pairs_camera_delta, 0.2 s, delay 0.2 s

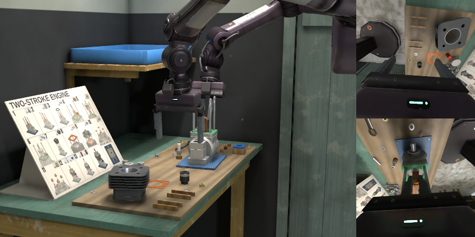R 95 -5 1831, -11 98 -18, 95 6 -30, 15. L 4 47 1414, 4 96 27, -93 -6 36, 106. Base. Camera 475, 0 -98 -17

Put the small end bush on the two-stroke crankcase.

R: position x=-1 y=+0 z=-2 grip=+15 | L: position x=+0 y=+0 z=+0 | base forward=+0 left=+0 turn_left=+0.0
